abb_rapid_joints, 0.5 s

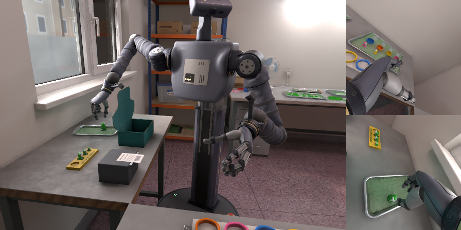R joints 60 126 -103 131 -140 20 -128, 252 -495 85, -2 1 -100, 98 -21 -2, 20, tips 15 22 124, 15 72 126, 6 43 74, -10 40 66, -22 40 59. L joints -8 25 6 129 22 -46 93, 529 256 191, 68 -69 -25, -68 -72 11, 96, tips 15 12 123, 21 -106 124, 4 -106 125, -13 -107 122, -28 -104 102. Torso joints 678. Base. Camera 1069 425 467, -83 -47 -30, -50 87 2
T_ROB_R: MoveAbsJ [59.6,125.6,-102.9,131.4,-139.5,19.6,-128.0], vmax, fine, tool0;
T_ROB_R: g_MoveTo 20.4;
T_ROB_R: Set_thumb [14.5,22.4,124.5];
T_ROB_R: Set_index [15.3,72.2,125.9];
T_ROB_R: Set_middle [6.2,43.4,74.4];
T_ROB_R: Set_ring [-10.0,40.2,66.0];
T_ROB_R: Set_little [-21.6,39.5,59.3];
T_ROB_L: MoveAbsJ [-8.1,24.7,6.4,129.1,21.8,-45.5,93.2], vmax, fine, tool0;
T_ROB_L: g_MoveTo 96.0;
T_ROB_L: Set_thumb [15.0,12.0,123.1];
T_ROB_L: Set_index [21.1,-105.7,124.2];
T_ROB_L: Set_middle [4.0,-106.2,125.3];
T_ROB_L: Set_ring [-12.6,-106.9,121.5];
T_ROB_L: Set_little [-28.2,-104.4,102.2];
Set_torso [677.8];
Set_base [0.0,0.0,0.0];

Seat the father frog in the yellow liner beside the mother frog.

T_ROB_R: MoveAbsJ [67.7,127.3,-111.5,132.2,-146.8,21.9,-123.8], vmax, fine, tool0;
T_ROB_R: g_MoveTo 20.6;
T_ROB_R: Set_thumb [14.7,22.2,124.5];
T_ROB_R: Set_index [15.2,72.2,125.8];
T_ROB_R: Set_middle [6.1,43.4,74.5];
T_ROB_R: Set_ring [-10.1,40.3,66.2];
T_ROB_R: Set_little [-21.5,39.5,59.4];
T_ROB_L: MoveAbsJ [-8.1,24.7,6.4,129.2,21.7,-45.6,93.2], vmax, fine, tool0;
Set_base [0.1,0.0,0.0];
